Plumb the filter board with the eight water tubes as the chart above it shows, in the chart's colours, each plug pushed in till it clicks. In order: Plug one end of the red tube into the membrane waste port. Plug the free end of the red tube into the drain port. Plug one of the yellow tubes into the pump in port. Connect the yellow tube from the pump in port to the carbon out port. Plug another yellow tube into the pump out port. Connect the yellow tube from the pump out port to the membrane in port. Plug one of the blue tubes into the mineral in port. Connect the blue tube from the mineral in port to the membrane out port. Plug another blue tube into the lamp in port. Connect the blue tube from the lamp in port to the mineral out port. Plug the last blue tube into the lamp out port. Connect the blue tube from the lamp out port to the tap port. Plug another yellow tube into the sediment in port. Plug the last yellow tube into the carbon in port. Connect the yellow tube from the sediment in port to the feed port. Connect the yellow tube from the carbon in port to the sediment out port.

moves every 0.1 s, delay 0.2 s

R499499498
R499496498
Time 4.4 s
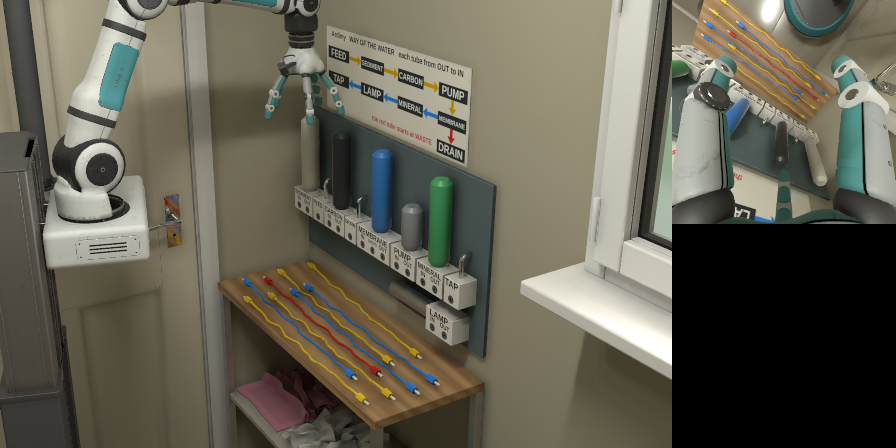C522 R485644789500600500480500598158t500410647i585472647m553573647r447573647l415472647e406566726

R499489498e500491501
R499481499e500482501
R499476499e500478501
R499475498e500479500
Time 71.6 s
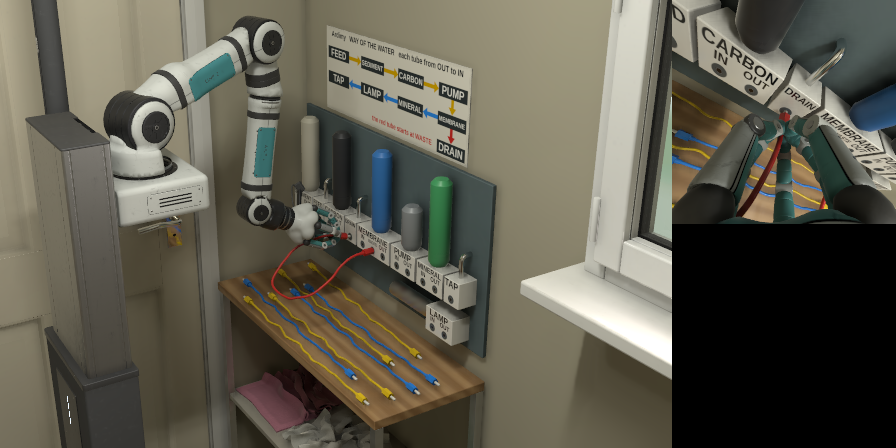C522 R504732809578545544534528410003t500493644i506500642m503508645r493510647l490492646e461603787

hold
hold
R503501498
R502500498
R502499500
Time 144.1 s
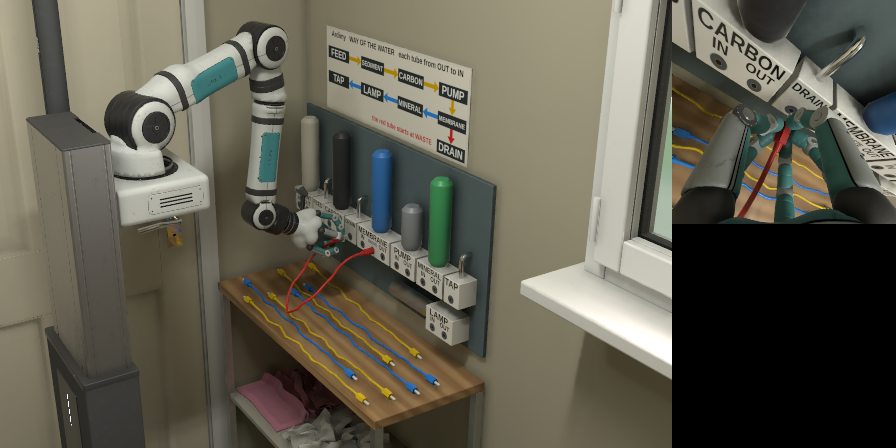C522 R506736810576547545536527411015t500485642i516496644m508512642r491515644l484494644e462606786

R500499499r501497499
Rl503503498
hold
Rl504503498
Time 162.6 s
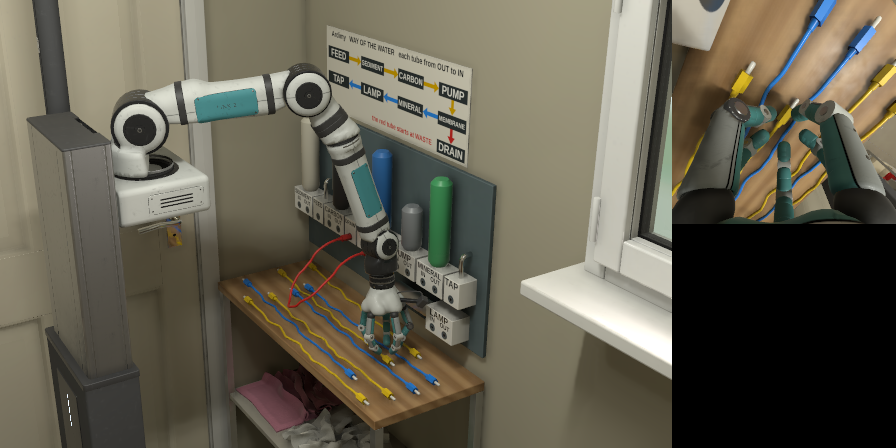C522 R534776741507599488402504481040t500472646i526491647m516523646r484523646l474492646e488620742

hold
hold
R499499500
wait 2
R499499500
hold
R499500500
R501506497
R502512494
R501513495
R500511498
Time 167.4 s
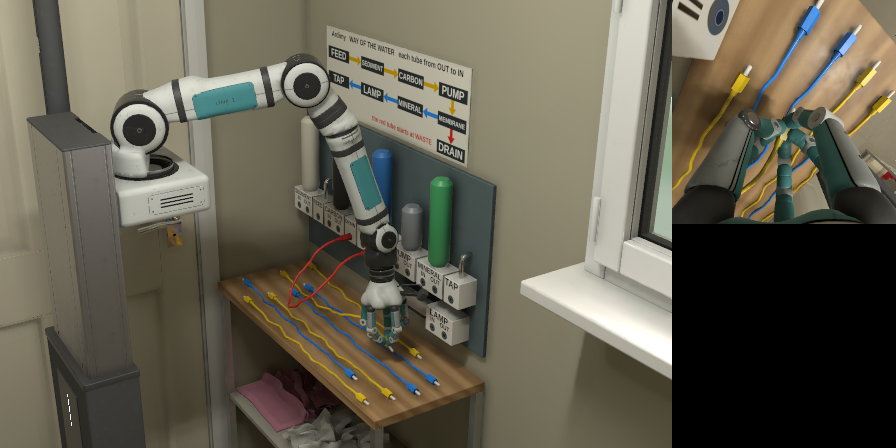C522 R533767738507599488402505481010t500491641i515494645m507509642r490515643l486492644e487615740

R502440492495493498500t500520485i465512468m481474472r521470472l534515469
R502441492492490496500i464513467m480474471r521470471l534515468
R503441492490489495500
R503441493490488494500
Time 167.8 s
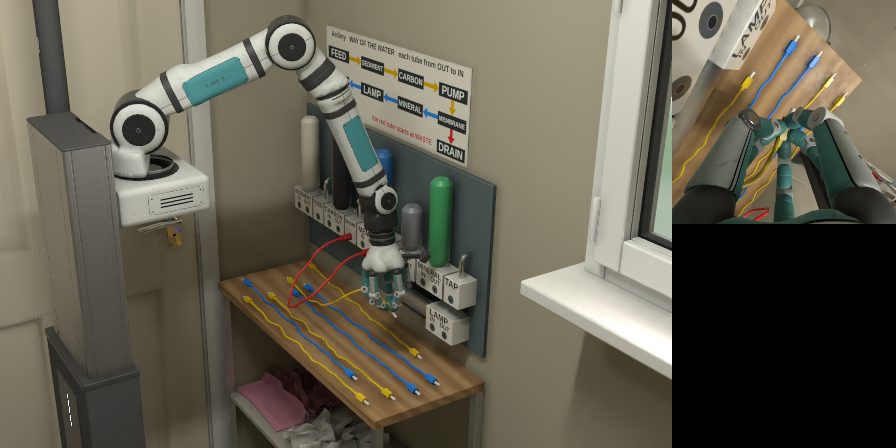C522 R534742734511598484404506474010t500491641i515494645m507509642r490515643l487492644e480594738

R503441493490488492500
R502441493490489491500
R501441494490489491500
R501441495490489490500
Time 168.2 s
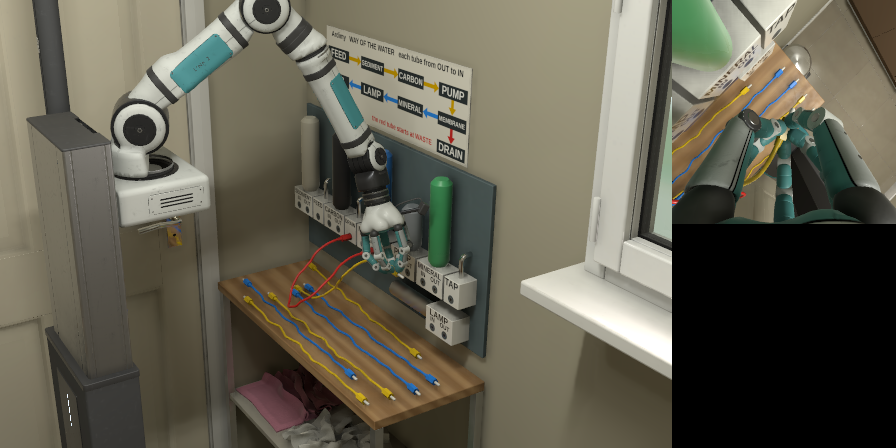C522 R537714730527592472412512454010t500491641i515494645m507509642r489515643l487492644e463571739

R501441496490489489500
R500441496490489488500
R498441496491489488500
R496441496491490487500
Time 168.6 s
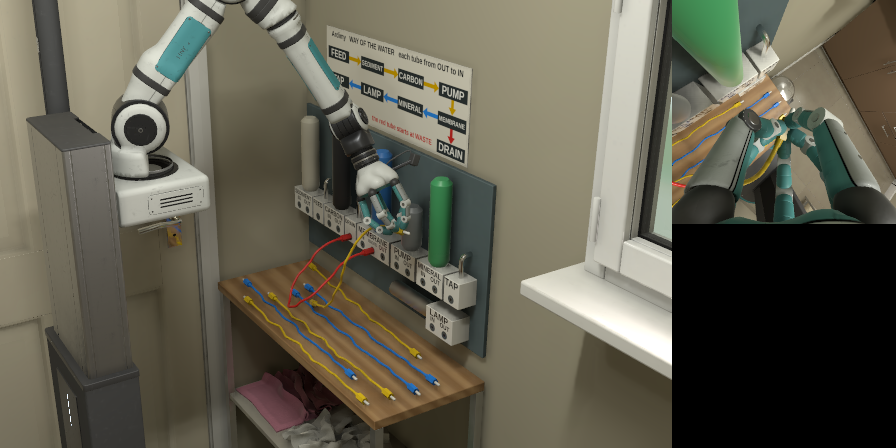C522 R538691729544583466422517440010t500491641i515494645m507509642r489515643l487492644e451561738

R495441496492491486500
R493442495492491485500
R490443493492491485500t500517487i467511471m482476475r520473475l531514473
R481456488492492488500t500520485i465512467m481474472r521471472l533515469
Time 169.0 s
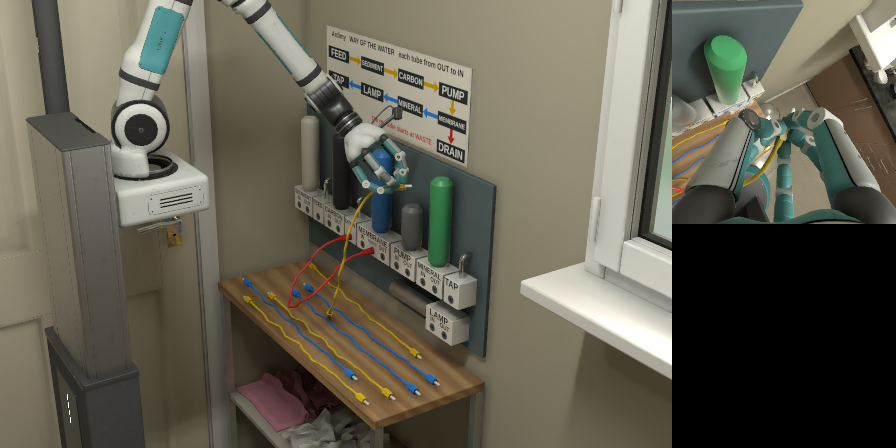C522 R537665727564567464436522427010t500491641i515494645m507509642r489515643l487492644e430550735

R470475481492493491500t500517488i467511472m483476476r519473476l530514474
R472506482491493498500t500513491i473510478m486480482r516477482l525512480
R481537487490492505500t500512492i474509479m486481483r516478483l524512481
R491556493491491509500t500513491i472510478m486480482r516477482l526512480
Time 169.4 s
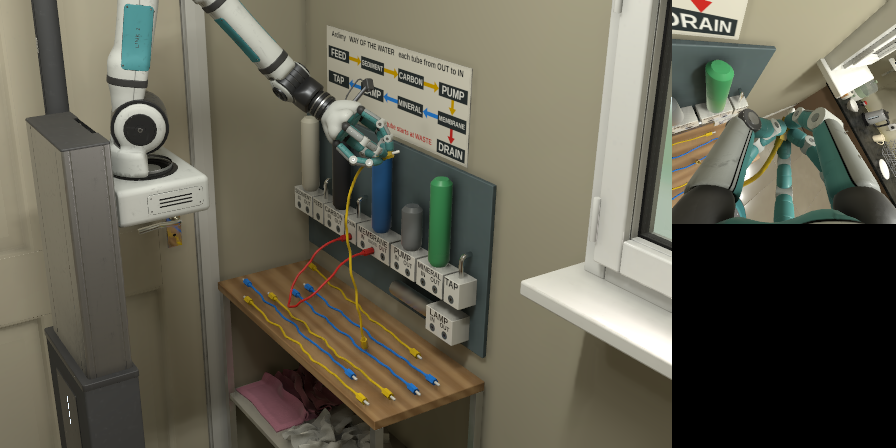C522 R527650722578552465449522417010t500491641i515494645m507509642r490515643l486492644e410545730

R496560497493491510500t500513492i473510479m486481483r516478483l525512481
R498559500495490510500t500513491i472510478m486480482r516477482l526512480
R497559501496489509500t500516488i469511474m483477478r519474478l530514475
R496558503498489509500t500519485i466512469m481475473r521471473l533515470
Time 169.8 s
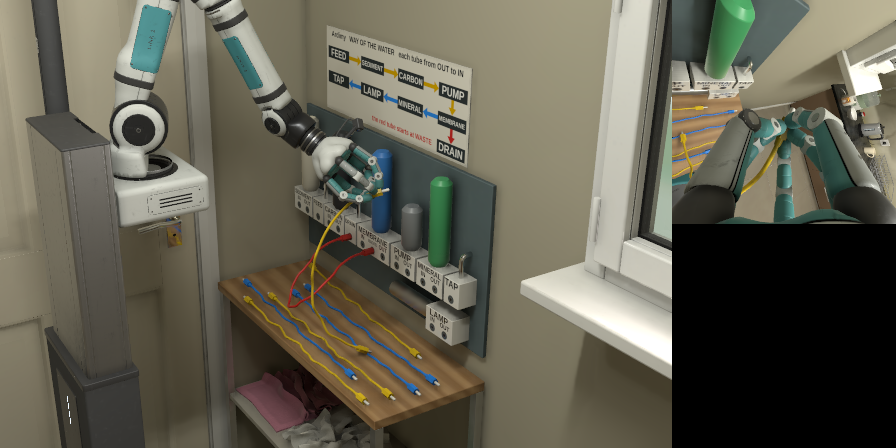C522 R523673720576558469459506409010t500491642i515494645m507509643r489515643l486492644e423548732

R496558506500488509500t500521484i464513466m480473470r522470470l534516467
R494556511502487508500
R491554516504487508500r522470471l534516468
R487548524505486507500
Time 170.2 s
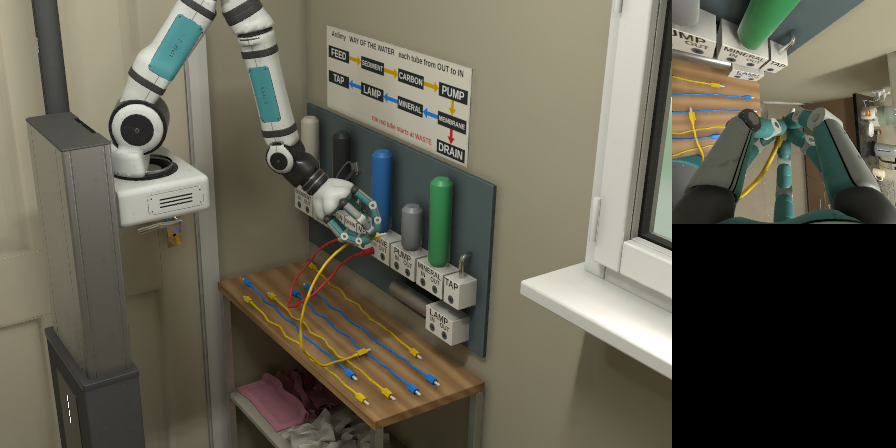C522 R522699723572567480475499403009t500491641i515494645m507509643r490515643l487492644e446558733

R484542533506483507500
R484533542508481506500
R486525547509481504500
R498523548509481502500
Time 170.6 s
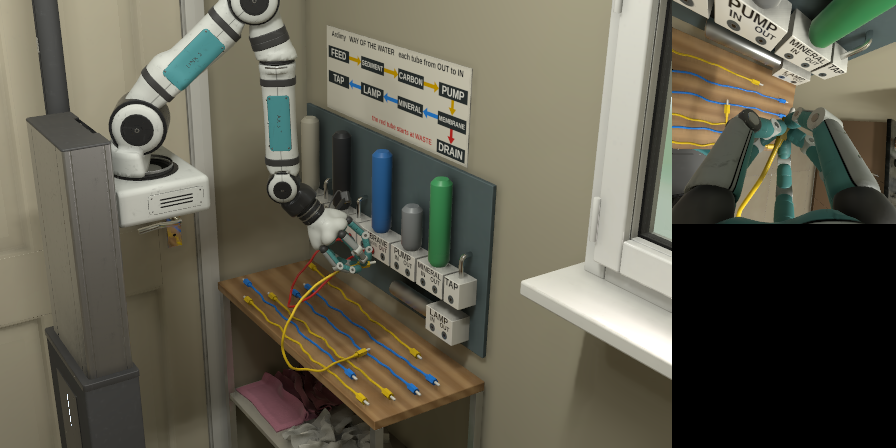C522 R517719735566575502497505400009t500491641i515494645m507509643r490515643l487492644e463570733

R514525545510482500500
R525521534509486498500
R527514523507490497500
R522507514505494498500
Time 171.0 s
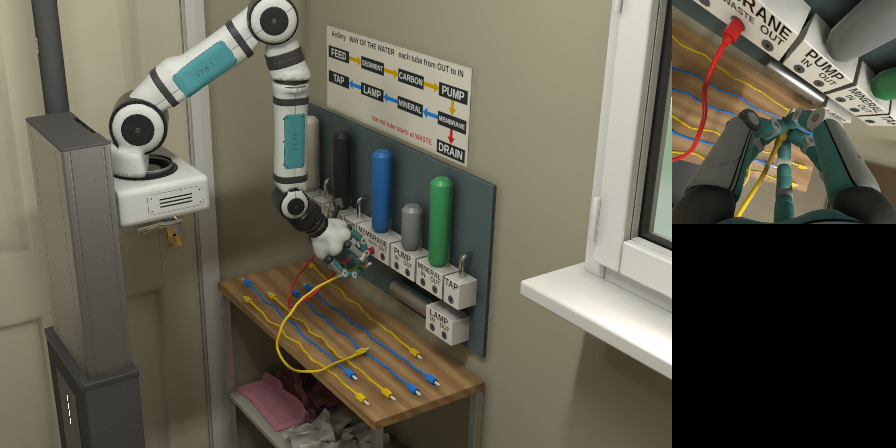C522 R520732757561573530524519405009t500491641i515494645m507509643r490515643l487492644e474584737

R515502508
R509500505t500520485i464513467m481474471r521470472l533515469
R504500503t500515490i470511475m484478479r518475479l528513477
R502499501t500513492i473510479m486481483r516478483l525512481
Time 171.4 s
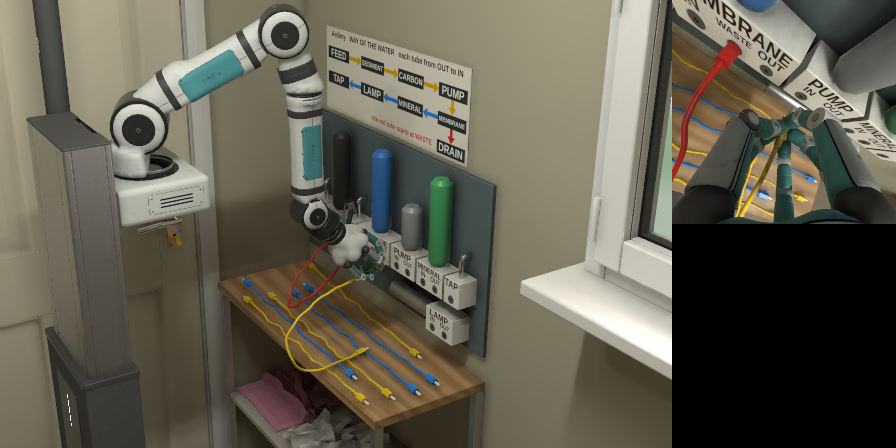C522 R527734762560571536530522407009t500491641i515494645m507509643r490515643l487492644e477588737

hold
R500499499
hold
hold
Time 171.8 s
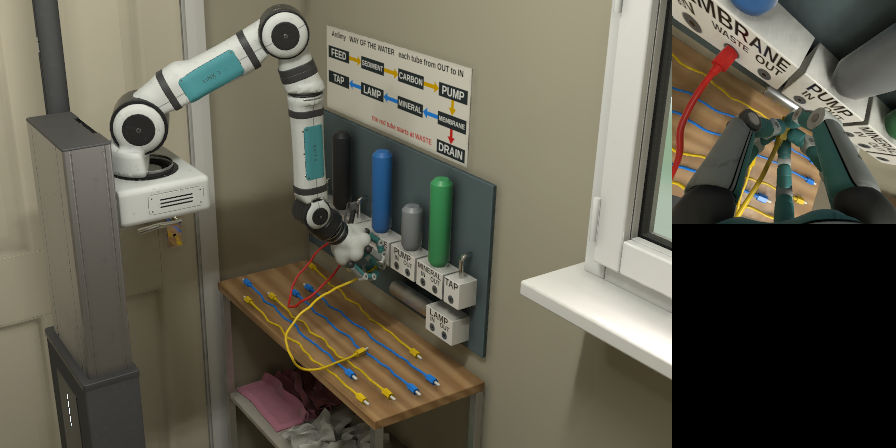C522 R528734763560571536530522407010t500491642i515494646m507509643r490515644l486492645e477589738

hold
R503498502497505504500
R507497505495508507500
R509497507496506505500t500515489i471510476m485479480r517476480l528513477
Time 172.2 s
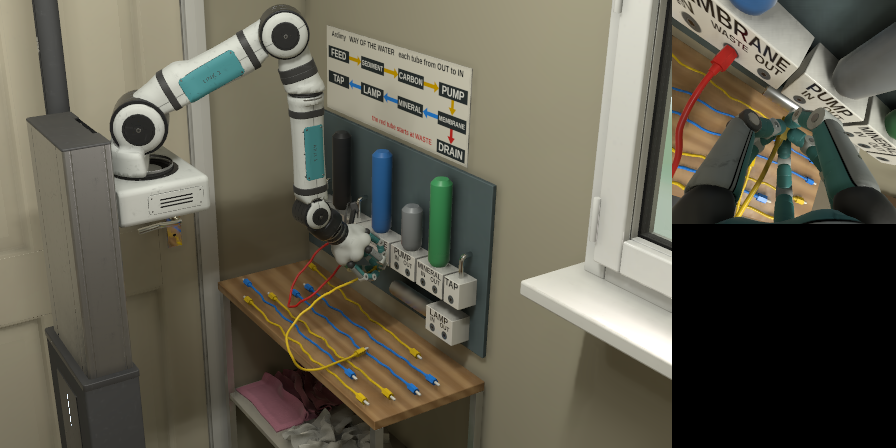C522 R529734762560572535529522407010t500491642i515494646m507509643r490515644l486492645e477589738

R508499505t500514490i472510477m485480481r517476481l527513478
R506501502t500514491i472510478m486481482r516477482l526513480
R504503500
R503503499
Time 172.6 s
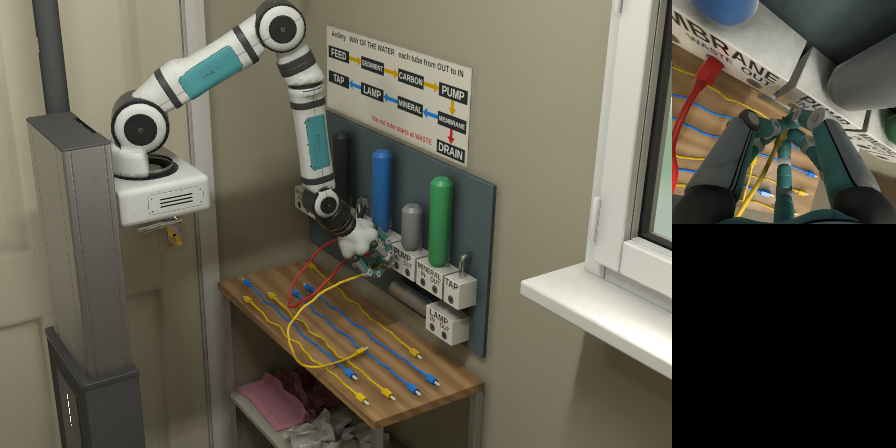C522 R532734765558577528521519404010t500491642i515494645m507509643r490515644l486492645e475586743

R501502499
R501501499
R501500500
R501499501
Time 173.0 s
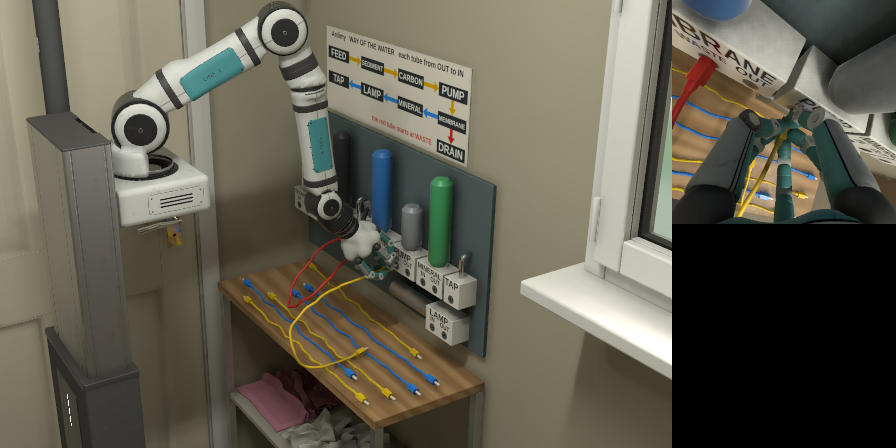C522 R534735765558577528521519404010t500491642i515494646m507509643r490515644l486492645e476588743

R502498501t500515489i471510476m485479480r517476480l528513477
R502498502t500514490i472510478m486480482r516477482l526512479
R503498502t500515489i471510476m485479480r517476480l528513477
R504498503t500518487i467511472m483476476r520473476l531514473
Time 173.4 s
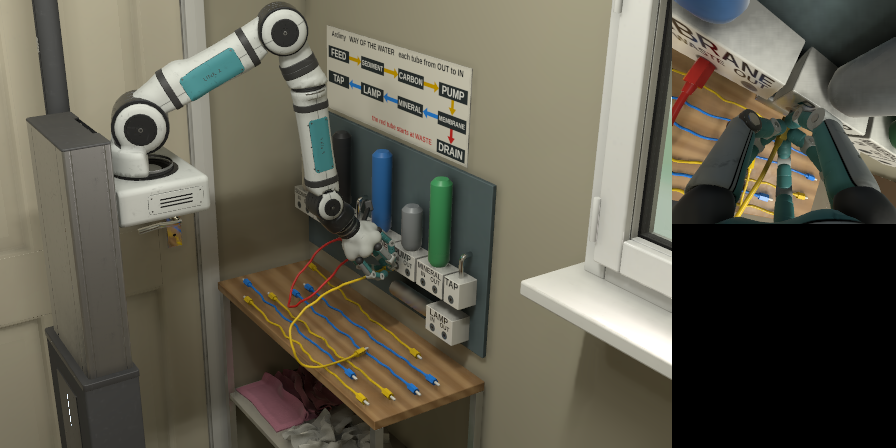C522 R534735765558577528521519404010t500491642i515494645m507509643r489515644l486492645e476588743

R505498503t500520485i465512468m481473472r522470472l534515469
Rt500521484i463512466m480472470r523469470l535516467
Ri464512465
hold
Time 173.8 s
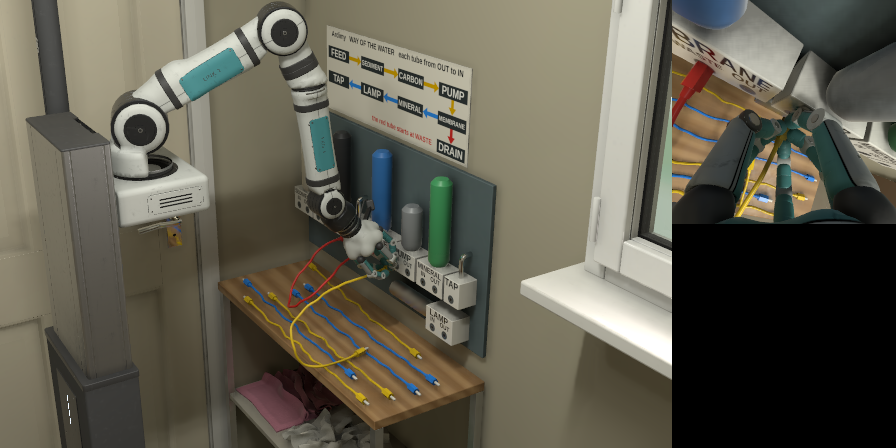C522 R535735766558577528521519404010t500491642i514495646m506509643r489515644l487492645e476588744

hold
hold
R500499500500500500500
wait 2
R500499500
R499499499
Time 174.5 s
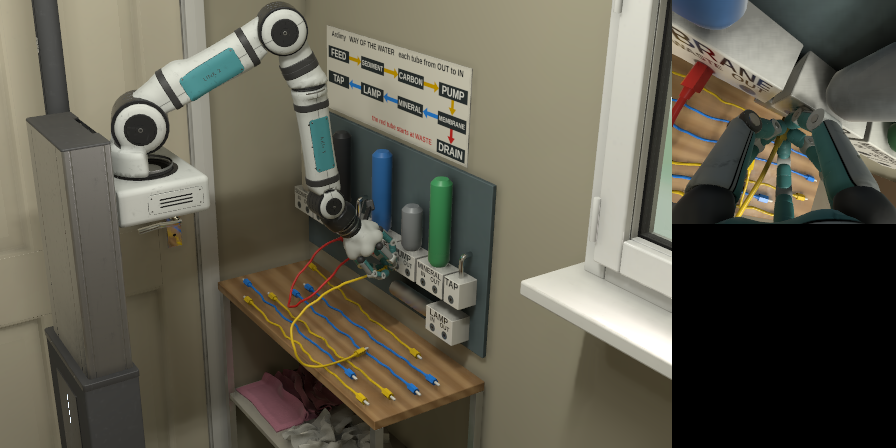C522 R535735766558577528520519404009t500491642i514495646m506509643r489515644l487492645e476588744

hold
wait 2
R501499501i464512466m481473470r522470471l534516468
R503499502t500512491i473509478m486480482r517477482l525512480
R502499501t500497501i492503494m498497497r506492496l506506495
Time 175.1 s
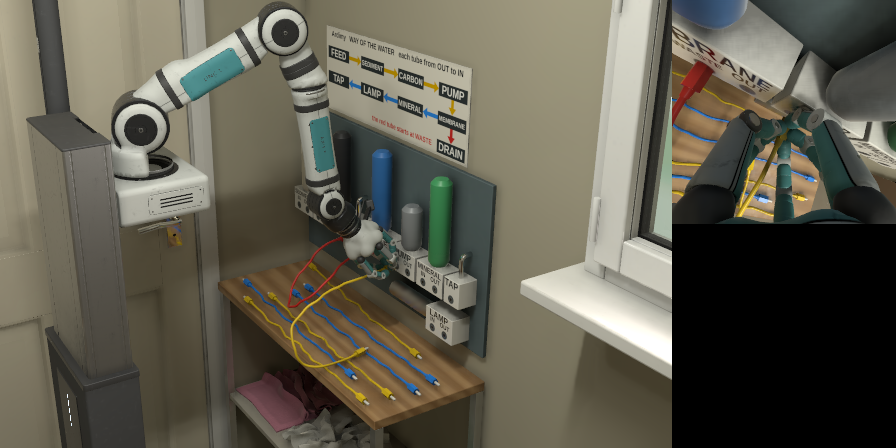C522 R535735766558577528521519404009t500491642i515495646m506509643r489515644l487492645e476588743

Rt500487504i506498500m507508503r498503502l493501501
R501499500t500485505i508498501m508510504r497504503l491501502
R500499500500500498500t500486505i509498502m508511505l491502502
R498500498503499493500t500495502i510497502m504505502r498503502
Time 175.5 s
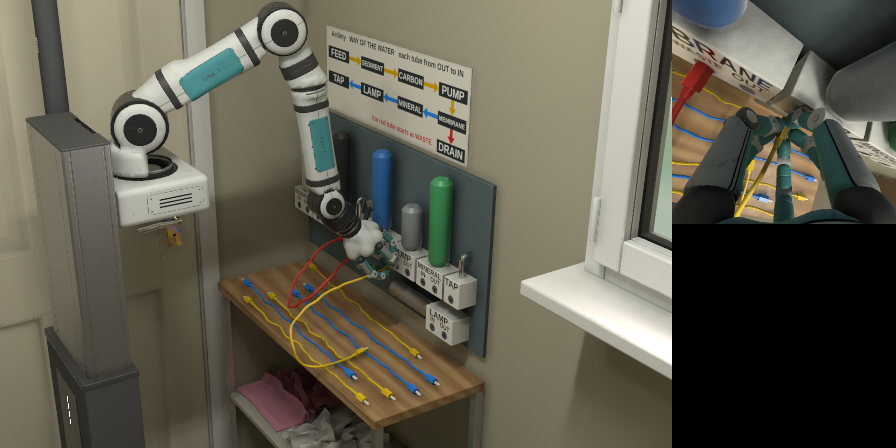C522 R535735766558577528520519404019t500484644i515495645m509512644r488517645l483492645e476588744

R497501497507497488500t500500501i511497502m501501500r500501500l499500500
R497502497509496486500t500502500i510497503
R496502497509496485500t500501499r501499499
R495502496508496485500i500500501l501500500
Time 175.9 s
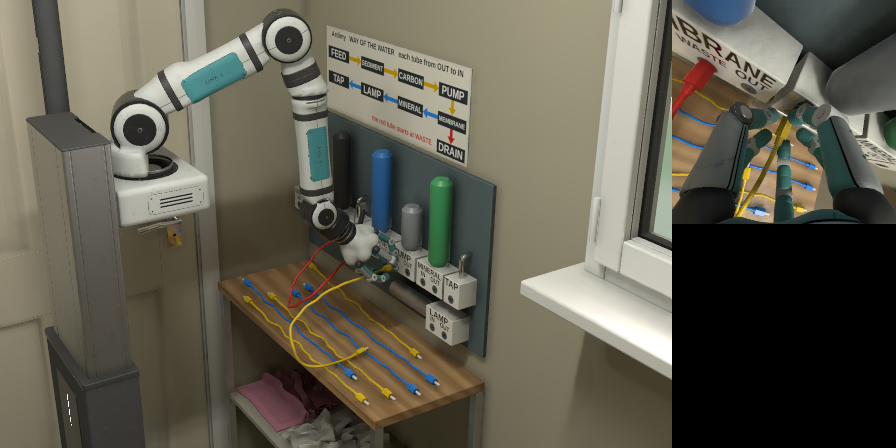C522 R535736765566567534526522406032t500476647i523493646m514519647r486519647l477493647e478592742

R494502496508497486500i496501499
R496501498506498491500
hold
hold
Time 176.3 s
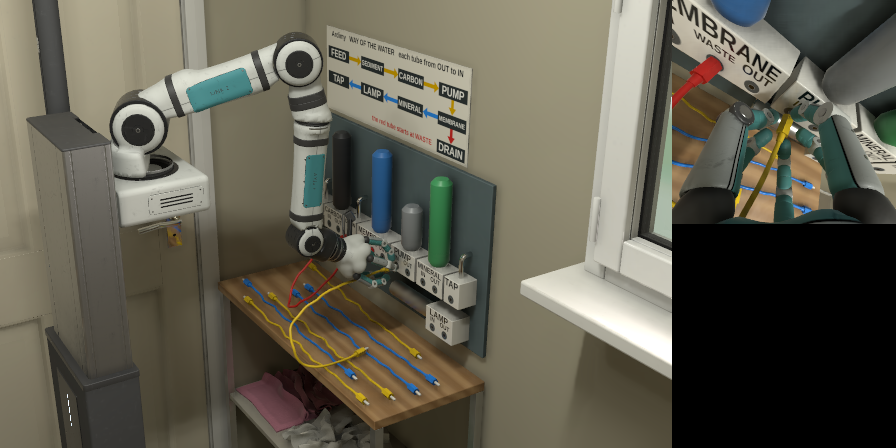C522 R533736764576547544536527411031t500477646i524493647m514519647r487519646l478493647e485605736

R499500499i499500500
R499500499t500501500i498500500m499499500r500499500l502500500
R499500499t500504500i495501500m497496500r502496500l505501500
R499501499i495502500
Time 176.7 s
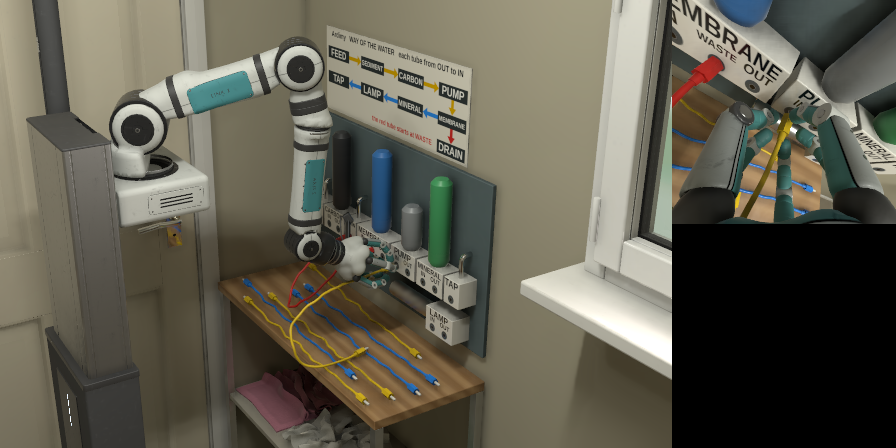C522 R533736764576547545536527411031t500477646i523493647m514519647r487519646l478493647e485605736

Rt500504500i495502500m497496500r503497500l505502500
Rt500504500i495502500m497496500r503496500l505502500
R499499500t500504500i494502500m497496500l505502500
Rt500504500i499500499m497496500r503496500l506502500
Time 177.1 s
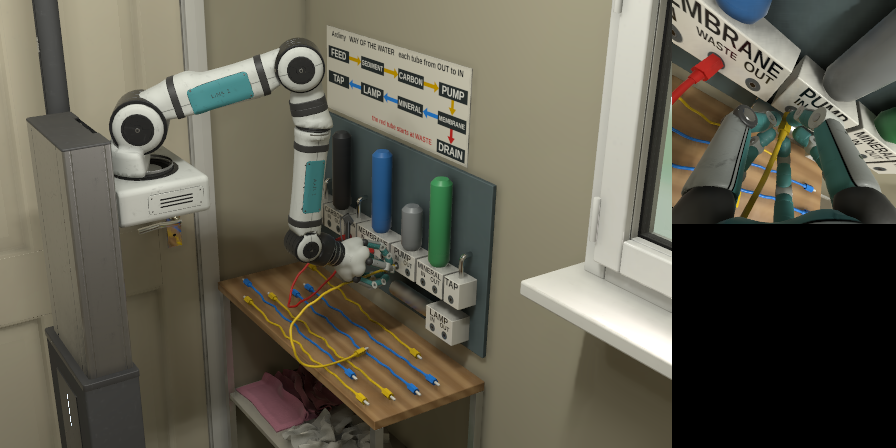C522 R533737764576547545536527411022t500481646i518494647m511515647r489515646l483495647e485606736

R500499500t500505500i500500499m496496500r503496500l501500499
R501498501t500505500m499499500r503496500
R503497502t500506496i487504494m494491494r506492494l512503493
R506497504t500517488i472509482m484477480r516478481l529509480
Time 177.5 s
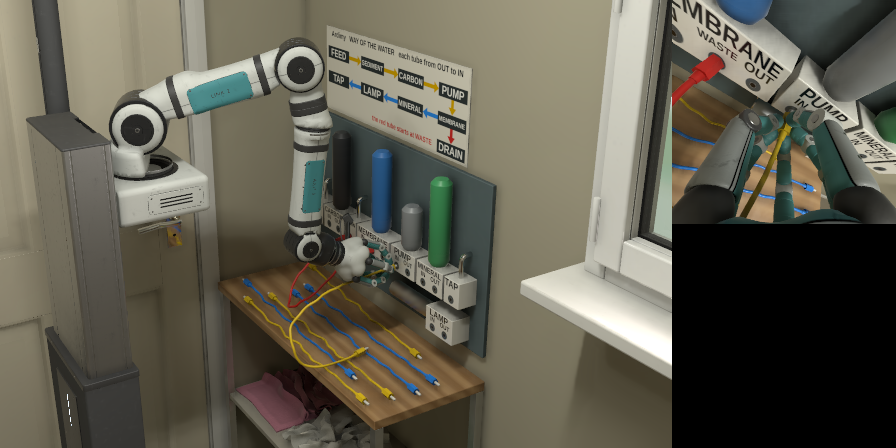C522 R533737764576547545536527411014t500485647i517495647m509512648r491512647l485496648e485606736

R509497505t500527478i462512467m477468464r523468464l540513465
R511497506t500529477i460513463m476467461r524466461l542514460
R513498507m476467462l541514461
R514500508m477468463r522467463
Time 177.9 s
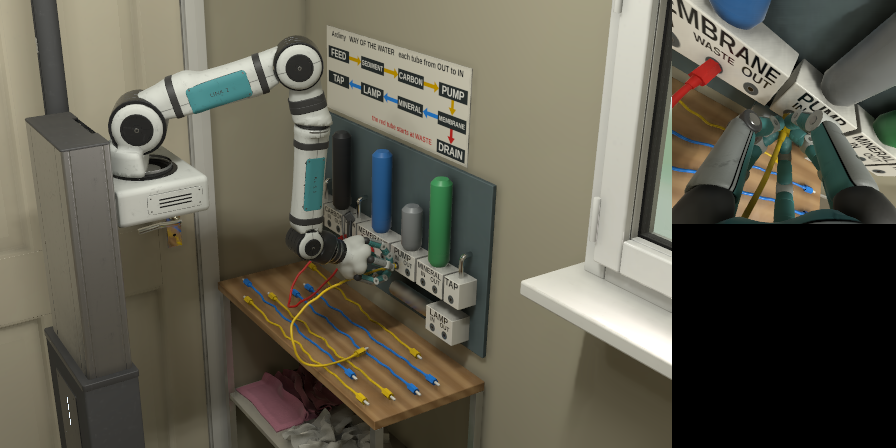C522 R534736765576547545536527411009t500488645i513495646m507510646r493511646l487495646e485605737

R514500508t500526479
hold
hold
hold
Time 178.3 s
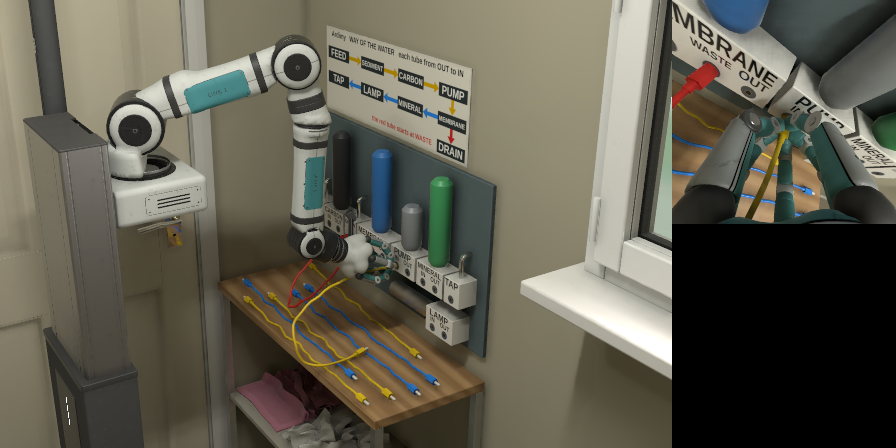C522 R535735766576547545536528411008t500489644i511496645m506510645r493512646l488494646e484605737

R514501508
R515501509
R515501509
R514501508
hold
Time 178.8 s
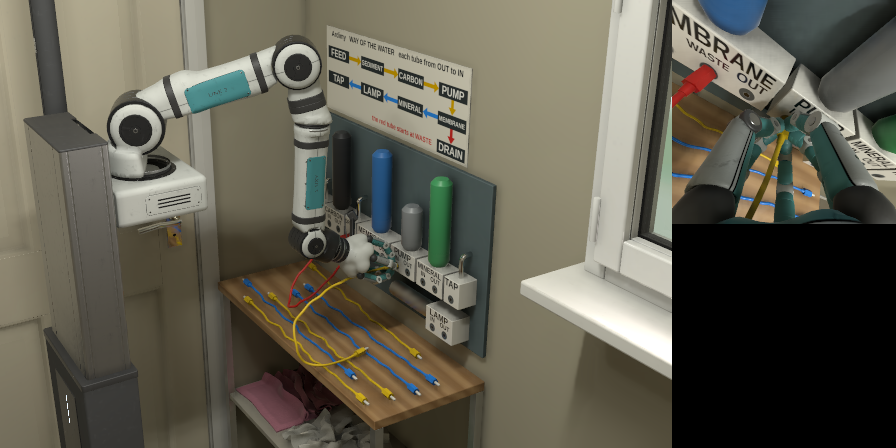C522 R536735766576547545536528411008t500489644i511496644m505511645r493512646l488494646e484605738

R514501509
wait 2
R507500504t500514491i479507485m488481485r513480484l523509484
R500499500t500499500i499500500m500499500r500499500l501500500
R497498498i501500500m500500501r499500500l499500500
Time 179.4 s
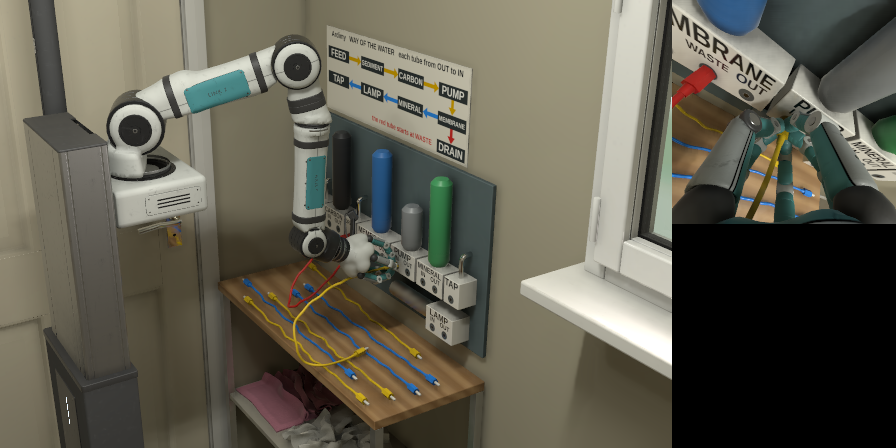C522 R536735766576547545535528411008t500490643i511497644m505511645r493513646l488494646e484605738

R495497497m500500499
R490494495t500500499i501500499m500500499r500500499
R485490492499500500500t500499500i501499500l500501499
R483485490495498499500t500495500i505498500m503504499r498503498l496499499
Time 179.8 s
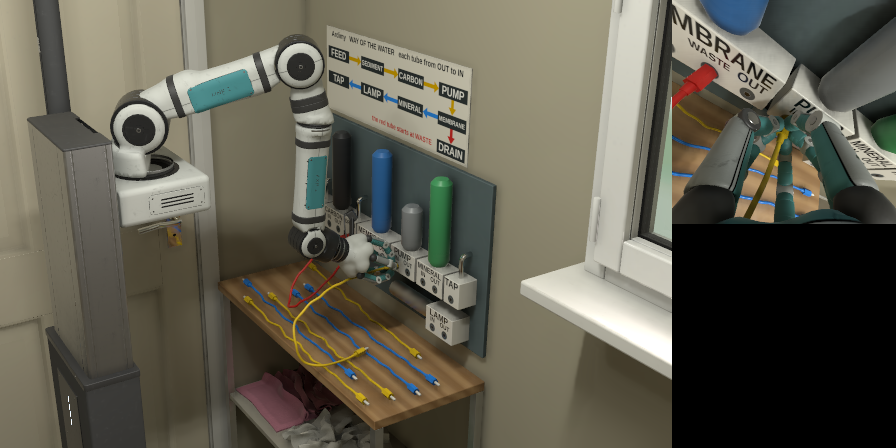C522 R535735766576547545536527411013t500488644i512496645m506513646r491515647l485493647e484603737

R485482490490495498500t500489502i509496501m507508501r494507499l491498500
R485481490481490498500t500488502i511496501m508509501r493507500l490498500
R485480491473486497500t500491502i509497502m507506502r495505501
R485479491470483497500l495500500
